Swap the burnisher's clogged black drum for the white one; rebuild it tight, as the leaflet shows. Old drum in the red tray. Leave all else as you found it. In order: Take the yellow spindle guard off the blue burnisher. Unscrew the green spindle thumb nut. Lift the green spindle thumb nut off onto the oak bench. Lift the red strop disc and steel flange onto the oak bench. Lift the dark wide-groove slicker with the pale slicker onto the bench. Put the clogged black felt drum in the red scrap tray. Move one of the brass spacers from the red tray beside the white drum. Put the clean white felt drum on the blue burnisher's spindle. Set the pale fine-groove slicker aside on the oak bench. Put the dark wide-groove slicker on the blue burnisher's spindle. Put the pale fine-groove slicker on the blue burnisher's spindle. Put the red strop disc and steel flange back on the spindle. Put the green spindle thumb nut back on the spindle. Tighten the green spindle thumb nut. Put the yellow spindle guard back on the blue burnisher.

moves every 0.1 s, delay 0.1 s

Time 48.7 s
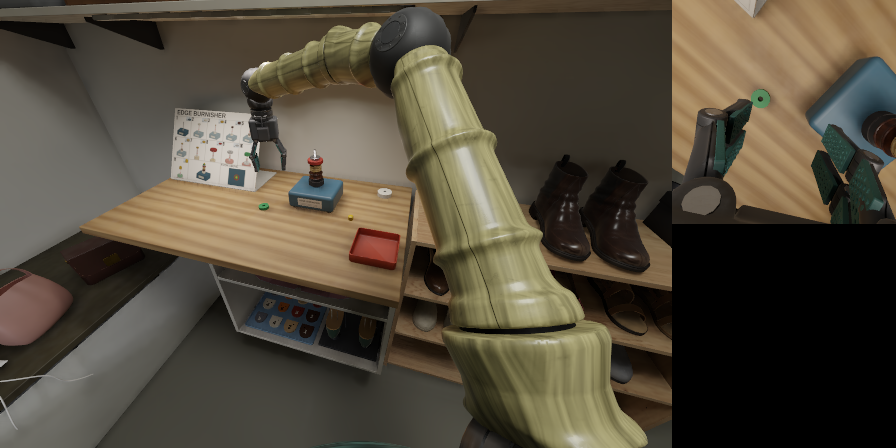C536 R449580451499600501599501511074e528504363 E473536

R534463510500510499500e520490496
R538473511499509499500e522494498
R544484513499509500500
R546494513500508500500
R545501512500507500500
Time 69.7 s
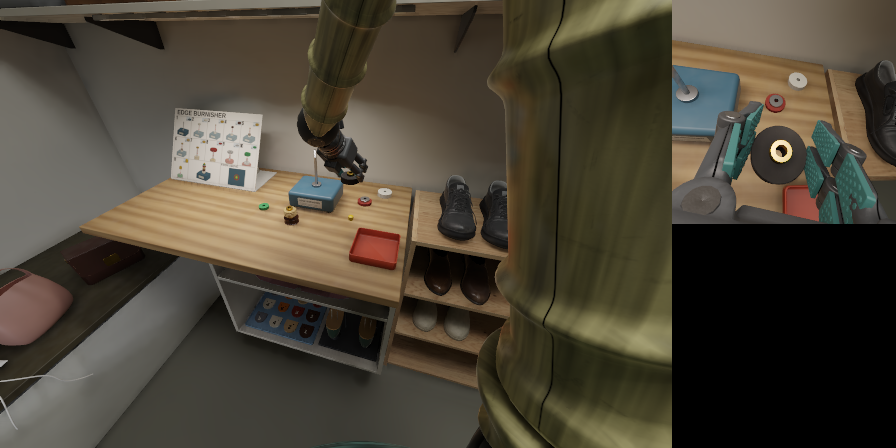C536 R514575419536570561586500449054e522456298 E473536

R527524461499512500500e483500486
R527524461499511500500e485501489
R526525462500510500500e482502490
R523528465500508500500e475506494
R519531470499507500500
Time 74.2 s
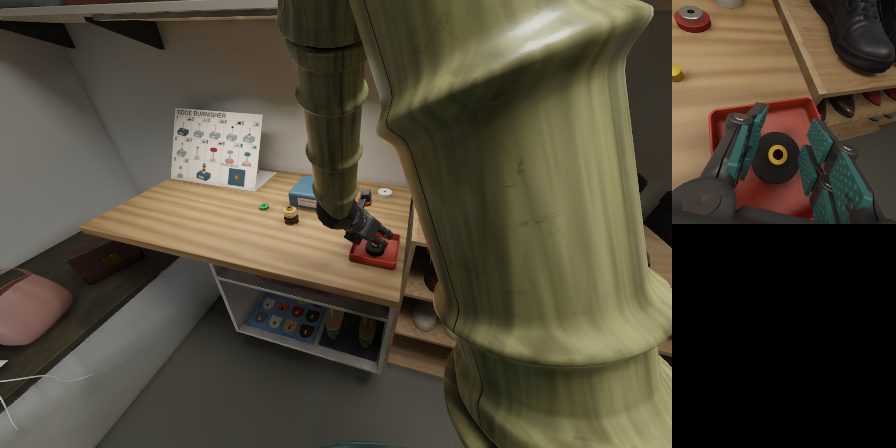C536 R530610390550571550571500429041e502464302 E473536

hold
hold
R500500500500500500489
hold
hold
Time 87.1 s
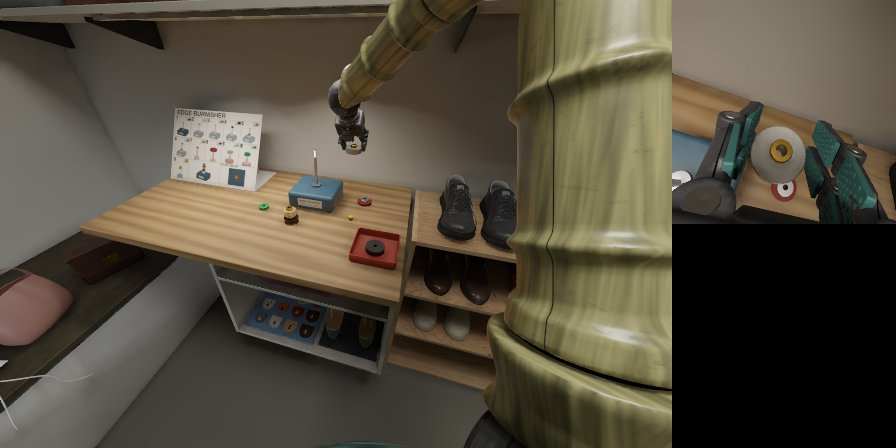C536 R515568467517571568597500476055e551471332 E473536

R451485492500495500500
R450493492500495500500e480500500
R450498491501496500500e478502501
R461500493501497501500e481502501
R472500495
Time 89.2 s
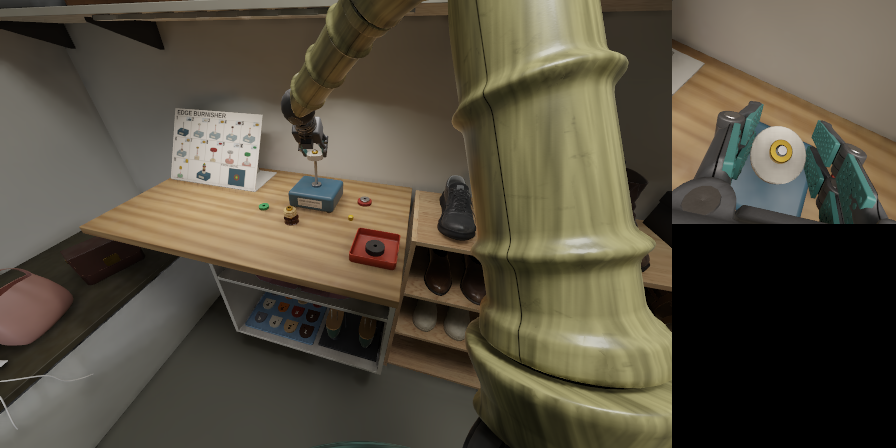C536 R484573462510571570599500487055e532472332 E473536

R500508499
R500519499
R500532500
R500540500e478512510
R500542499
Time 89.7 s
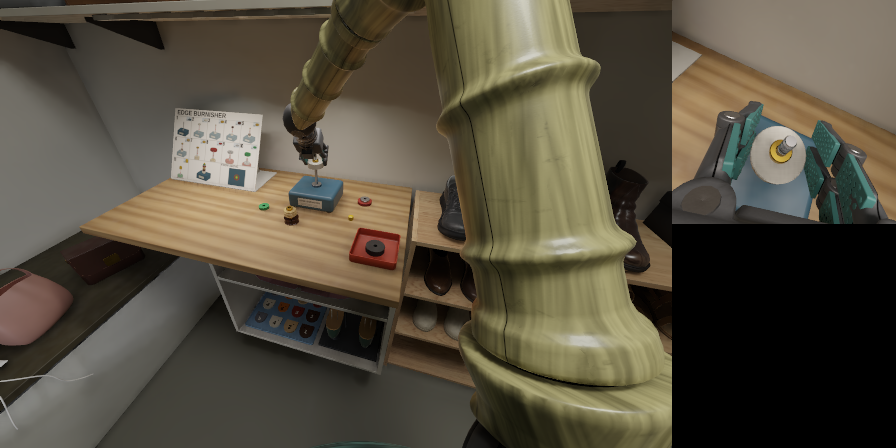C536 R484583462509570570599500487055e528474334 E473536

R500537500
R499524499
R500512499
R500505500
hold
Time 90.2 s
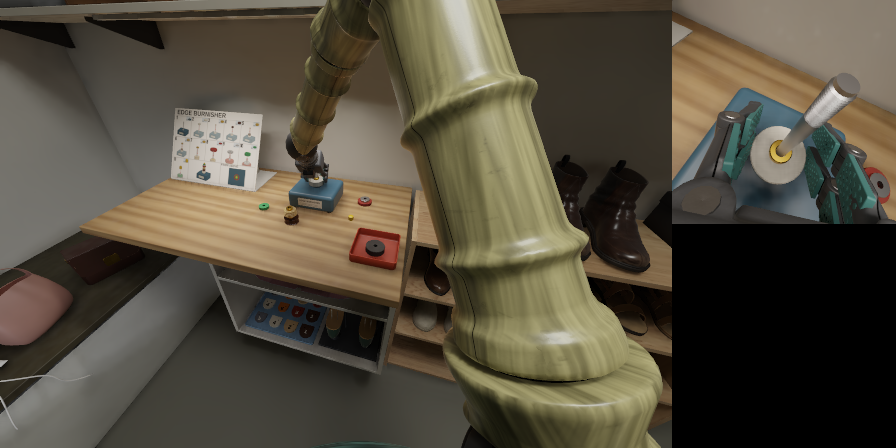C536 R484597462509570571599500487055e517479337 E473536

hold
R500500500500500500500
hold
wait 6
R500500500500500500518
hold
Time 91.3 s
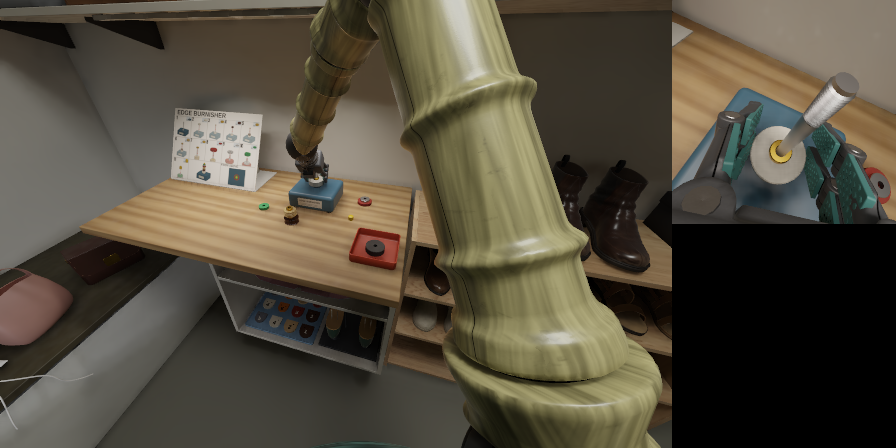C536 R484597462509570571599500487055e517479337 E473536

hold
hold
hold
hold
R500485499
R500470499
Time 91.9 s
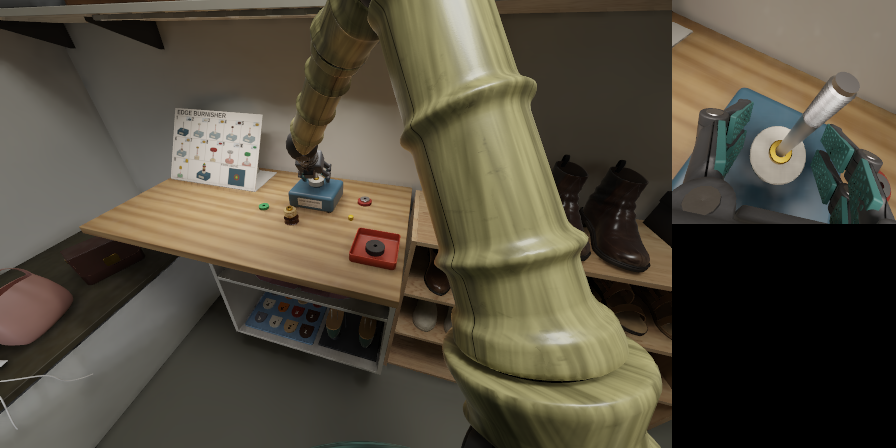C536 R484596462509570570599500487073e517479337 E473536

R500454499
R500448500
R499444501e537487492
R499447499499500500497
R496461493496500500500
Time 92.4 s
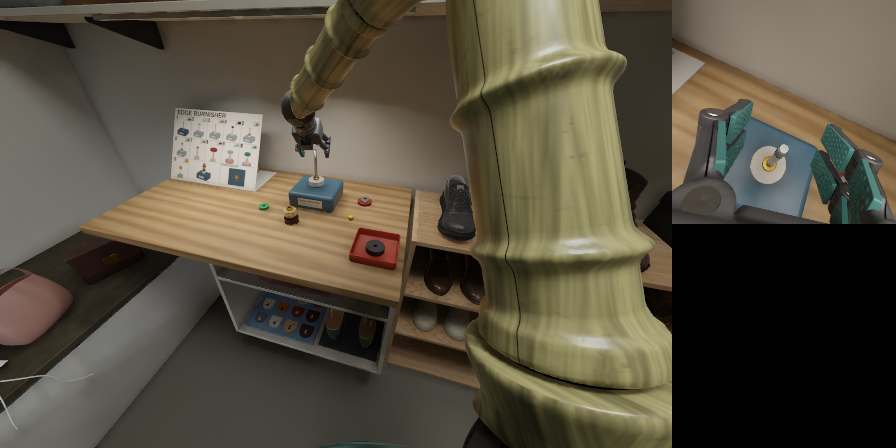C536 R484570462509570570599500487073e532472332 E473536

R491478484492499500500
R483491473487498500500
R478501463483498500500
R476512459480497500500
R476522460478496501500
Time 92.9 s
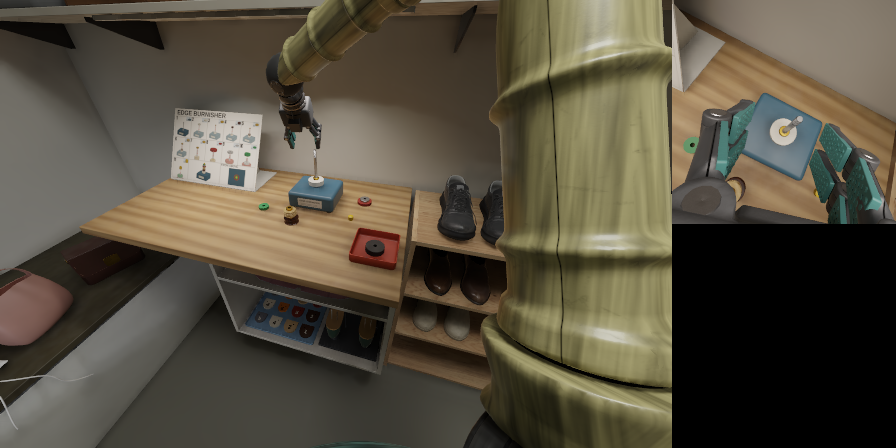C536 R476562449507584554599498490070e544471332 E473536

R480533466476496501500
R484541473476496502500
R486548477477496502500
R488548480479496502500
R490549481483497502500e502533532
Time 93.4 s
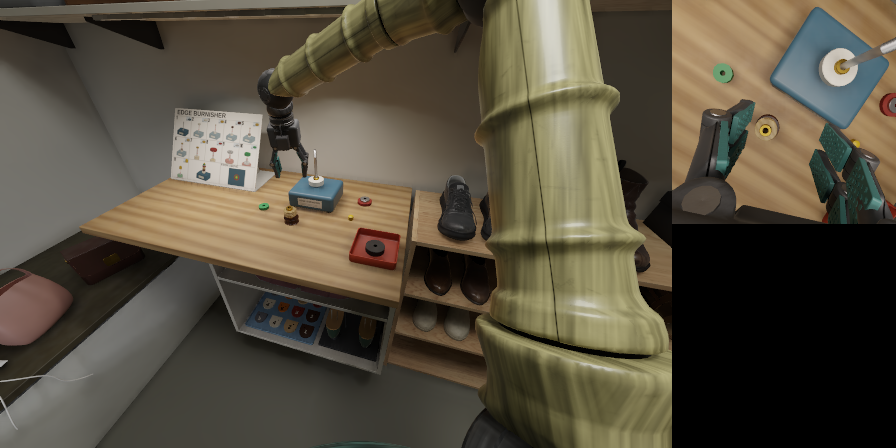C536 R467582433502599516600498499070e549482346 E473536

R492547485487498502500
R495538491492499501500
R498527496
R499513498
R500504499
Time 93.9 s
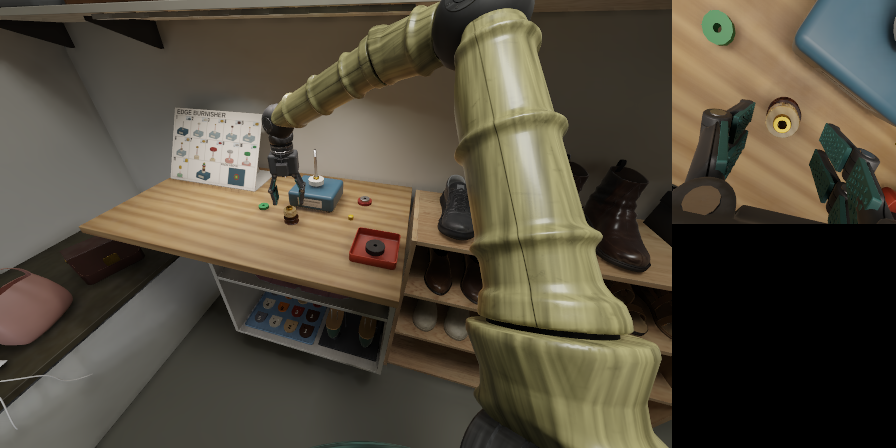C536 R464601427500600500600500502070e548494357 E473536

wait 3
R500500499
hold
R500500499
hold
hold
R499499500500500500492
R498499501
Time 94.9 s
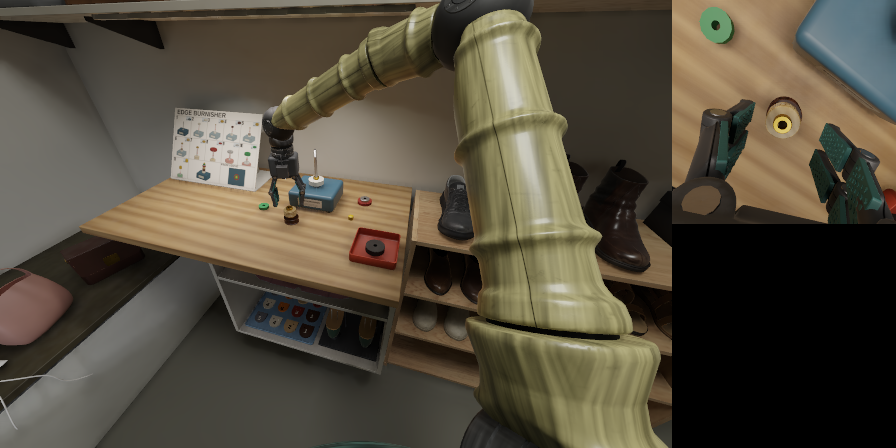C536 R464601427500600500600500502070e548494358 E473536

R498499501
hold
hold
hold
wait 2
R500508500
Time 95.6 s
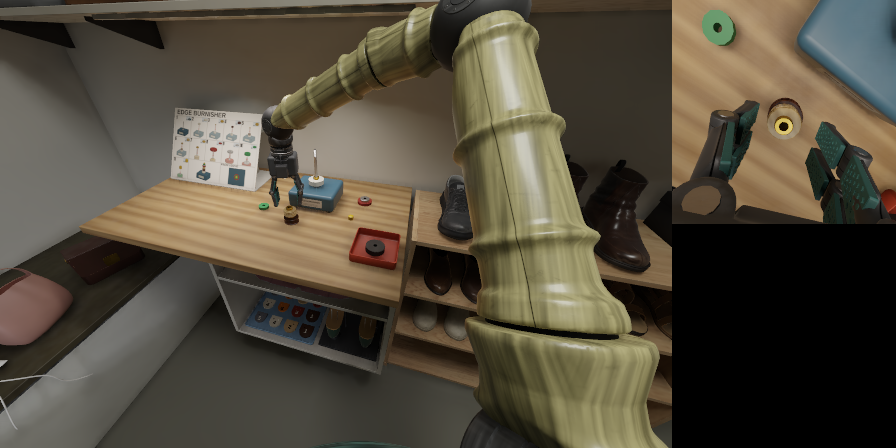C536 R463601428500600500600500502062e548494358 E473536

R500516500
R500521500
R500518500500500500488
R500515499
R500511499
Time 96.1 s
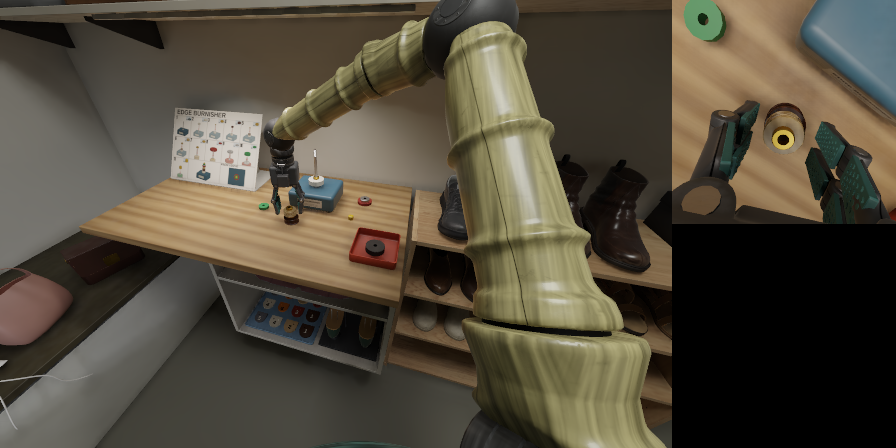C536 R463610428500600500600500502056e546497360 E473536

hold
R499501500
R499499500501500500494
hold
R500500499500500500500
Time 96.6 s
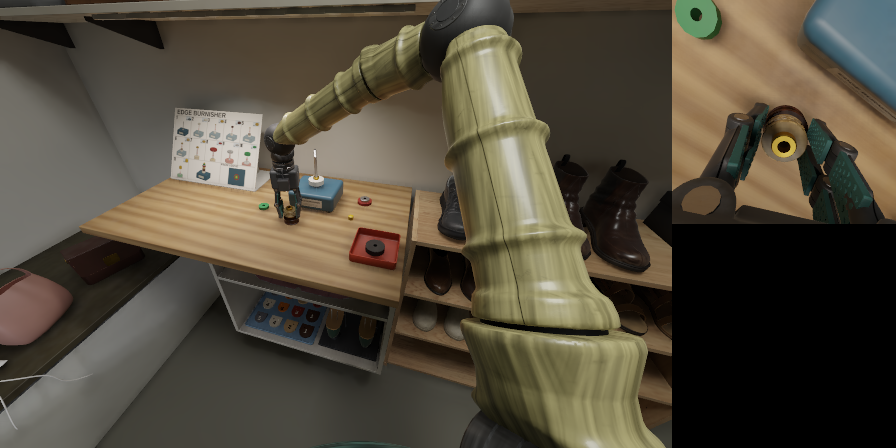C536 R463612428500600500600500502044e546498361 E473536

R500500499500500500495
hold
R500499500
R500499500500500500490
R500499500500500500490
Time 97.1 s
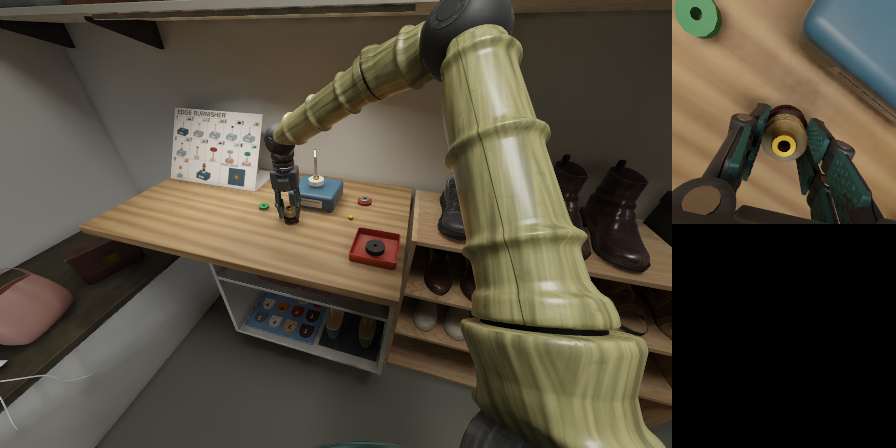C536 R463612428500600500600500502039e546498361 E473536

hold
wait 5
R500494500
R500485500
R500469500
R500456500500501500500
